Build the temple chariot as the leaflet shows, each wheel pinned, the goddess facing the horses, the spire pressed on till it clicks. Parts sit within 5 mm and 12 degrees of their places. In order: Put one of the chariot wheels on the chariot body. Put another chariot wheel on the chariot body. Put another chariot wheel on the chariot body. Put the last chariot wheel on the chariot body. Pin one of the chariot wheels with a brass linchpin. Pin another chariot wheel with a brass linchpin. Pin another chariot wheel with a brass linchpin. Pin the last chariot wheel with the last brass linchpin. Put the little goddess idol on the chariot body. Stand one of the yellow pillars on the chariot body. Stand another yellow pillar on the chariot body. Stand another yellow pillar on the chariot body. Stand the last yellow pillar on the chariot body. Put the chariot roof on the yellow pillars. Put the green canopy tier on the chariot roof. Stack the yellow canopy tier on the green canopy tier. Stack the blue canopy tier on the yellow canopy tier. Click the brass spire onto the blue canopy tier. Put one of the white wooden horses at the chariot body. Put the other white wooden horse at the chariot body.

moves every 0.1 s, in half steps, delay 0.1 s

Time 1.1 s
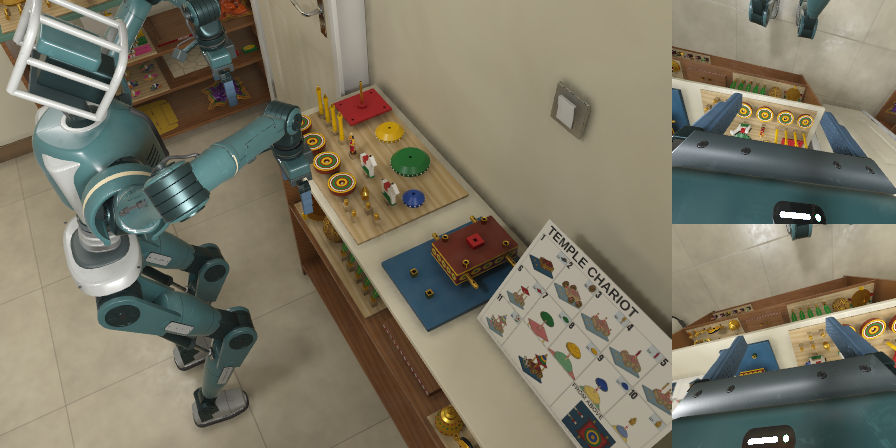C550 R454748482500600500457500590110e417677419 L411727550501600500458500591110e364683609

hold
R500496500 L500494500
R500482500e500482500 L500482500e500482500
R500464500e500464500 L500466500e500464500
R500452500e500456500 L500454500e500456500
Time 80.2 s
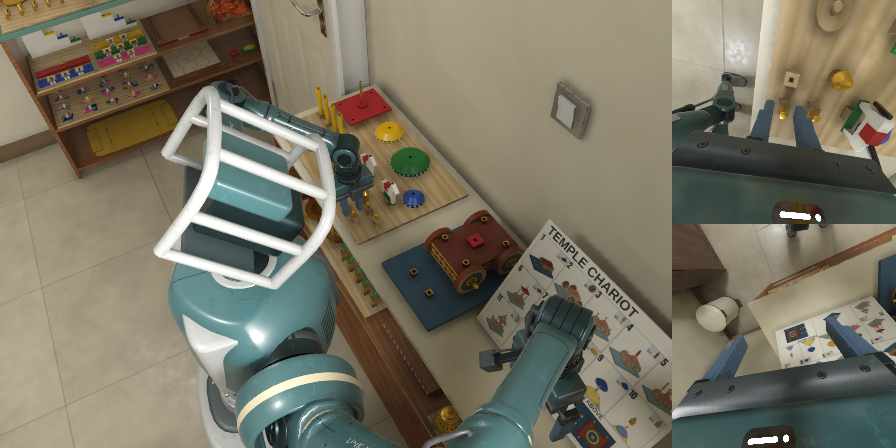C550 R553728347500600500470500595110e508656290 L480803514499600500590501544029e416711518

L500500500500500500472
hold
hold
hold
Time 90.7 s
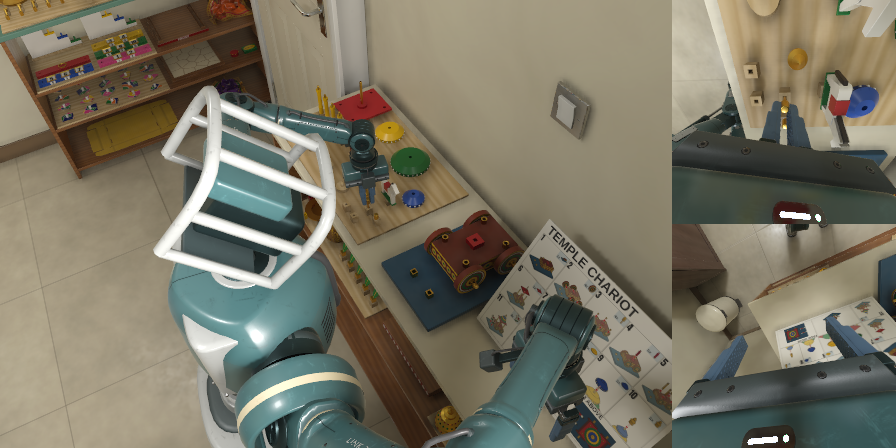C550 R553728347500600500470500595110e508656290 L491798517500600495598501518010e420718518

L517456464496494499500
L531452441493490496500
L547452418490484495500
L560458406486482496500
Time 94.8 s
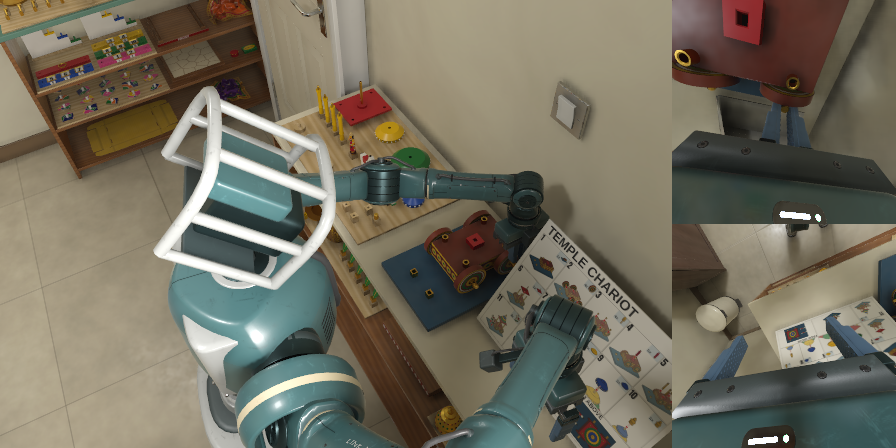C550 R553728347500600500470500595110e508656290 L575790460501600498590500543010e500734473

L500510500
L498510501
L498510501
L500510500
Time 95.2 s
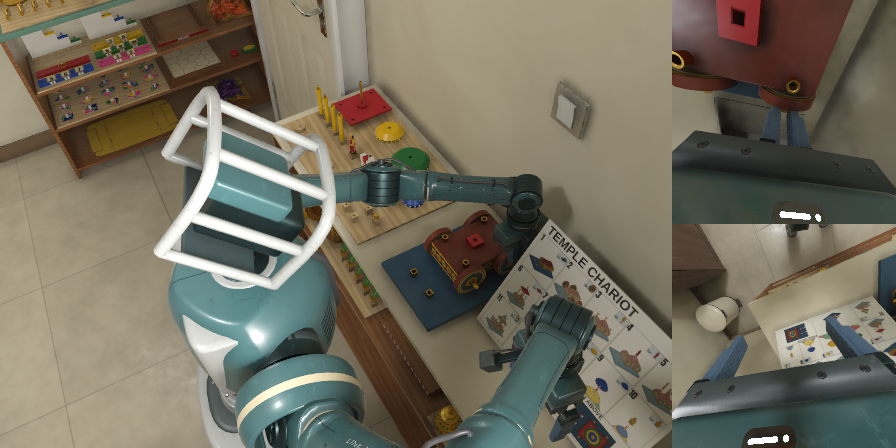C550 R553728347500600500470500595110e508656290 L575792460501600498590500543011e500735472

L500510500
L500508500
hold
hold
hold
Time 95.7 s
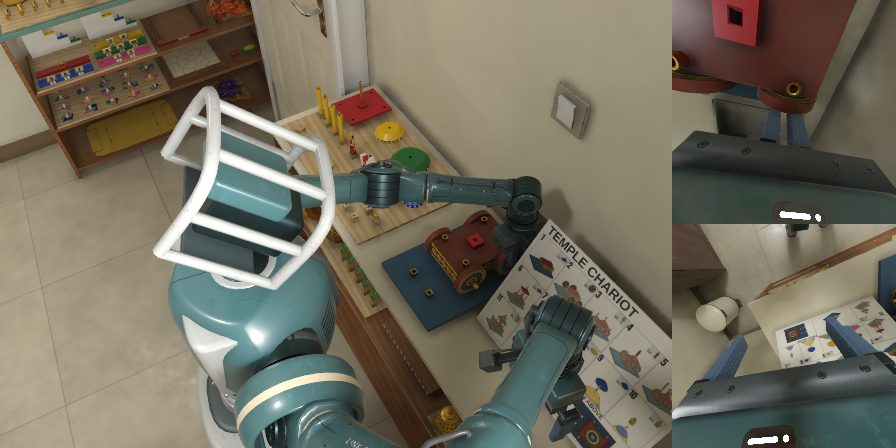C550 R553728347500600500470500595110e508656290 L575794460501600498590500543011e500736472

L500502500
L500500500500500500511
hold
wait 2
L500494500
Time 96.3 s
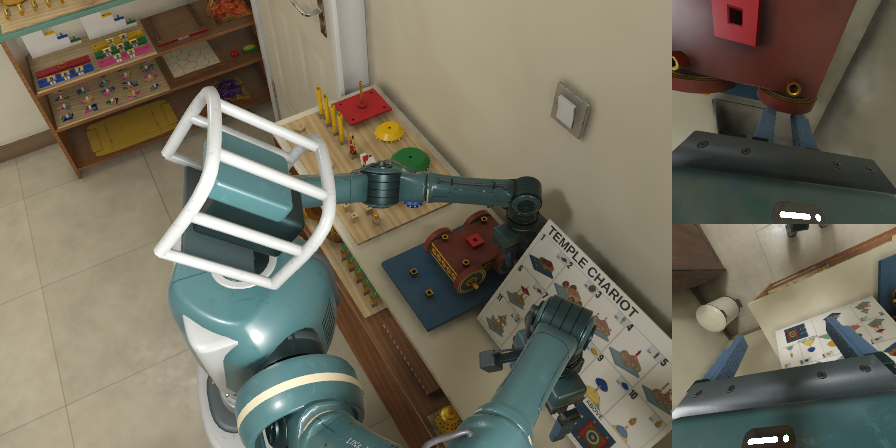C550 R553728347500600500470500595110e508656289 L575794460501600498590500543022e500736472

L500476500
L501456502
L499450502
L493454506502502499500
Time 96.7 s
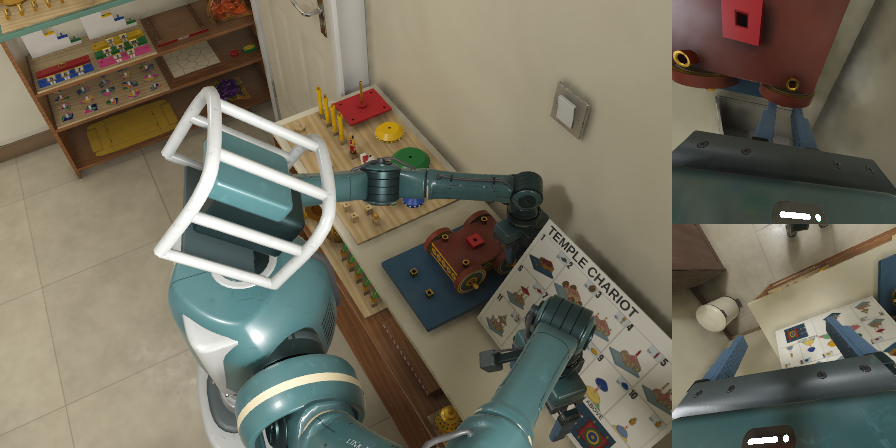C550 R553728347500600500470500595110e508656290 L575789460501600498590500543022e500734473

L478456519505504496500
L458460535510506491507e458502570
L430470553519512486500
L411480565525516486500
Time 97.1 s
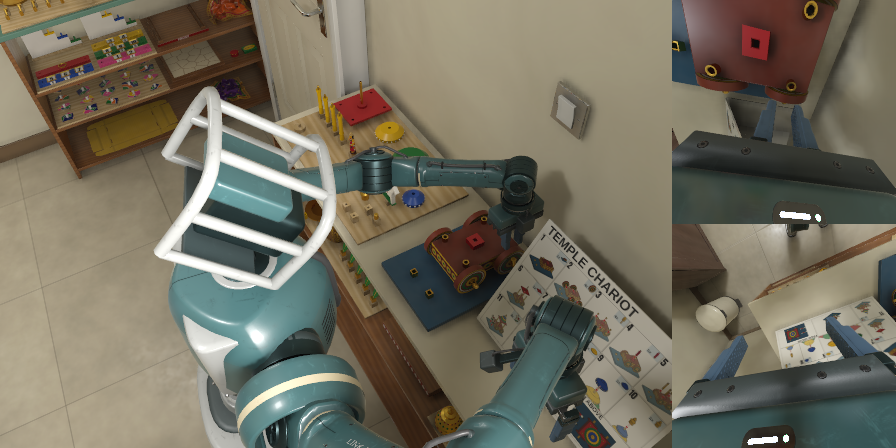C550 R553728347500600500470500595110e508656289 L570779464504600502591495540028e495733482

L399492569524518491500
L393502570524518495500
L389510570519516501500
L390516567510514507500
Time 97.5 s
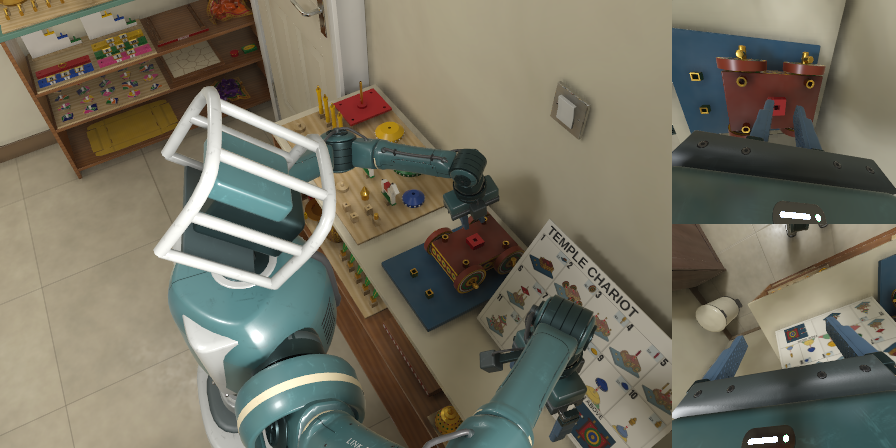C550 R553728347500600501470500595110e508656289 L549777478514597519595481526029e475735502

L390522565503512512500
L389528563498510513500
L392532560488506516500
L392538558482502516500
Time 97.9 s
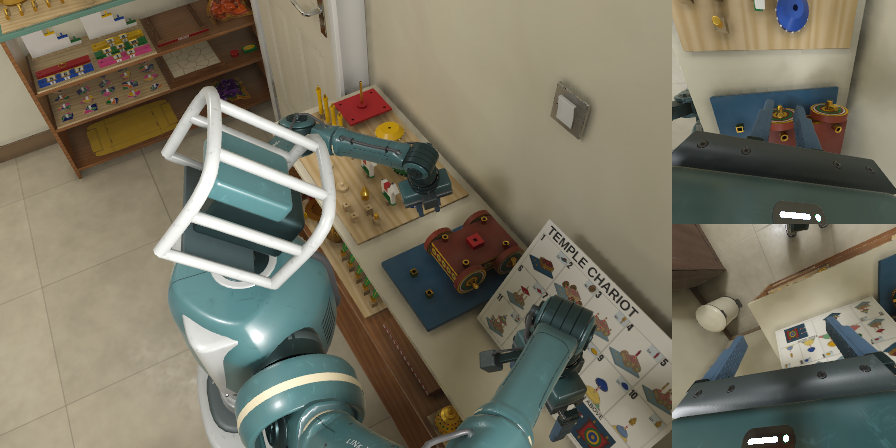C550 R553728347500600500470500595110e508656289 L525781492510597521598487517029e452732514

L400544552477500513500
L409548547474498512500
L435546535481498507500
L457542525
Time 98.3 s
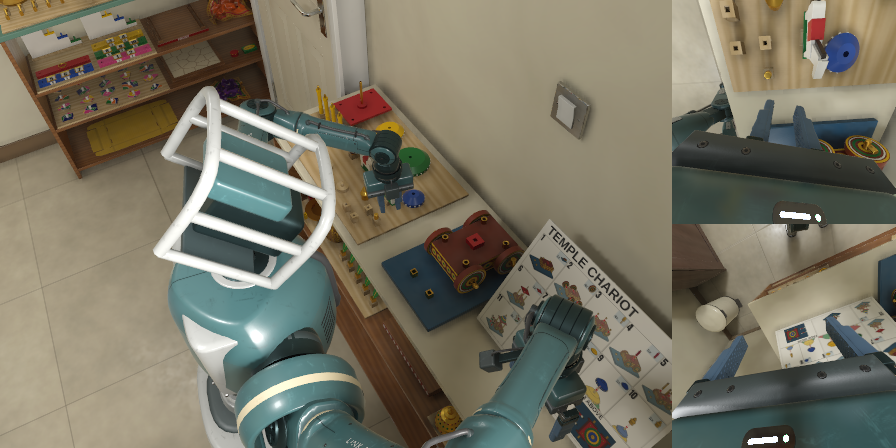C550 R553728347500600500470500595110e508656289 L503791504500600504598500517029e430723518

L475532514498498501500
L488518508
L495508504
hold
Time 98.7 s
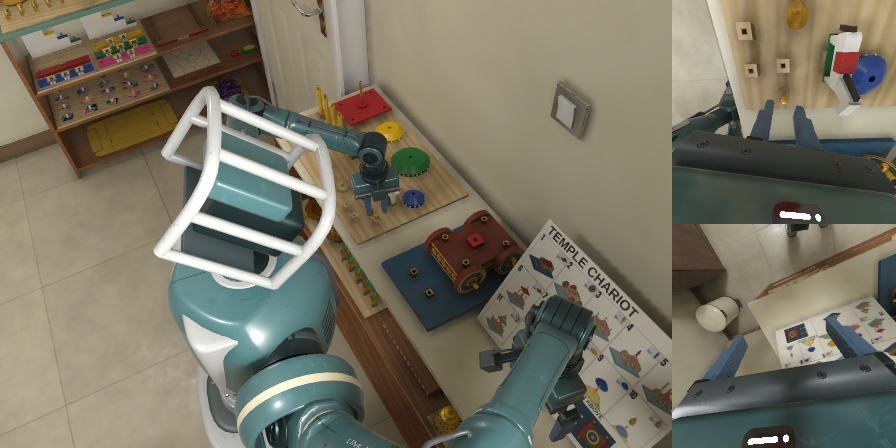C550 R553728347500600500470500595110e508656289 L496798507499600501598501519029e426721518

hold
hold
L502514499501502502500
L501526498
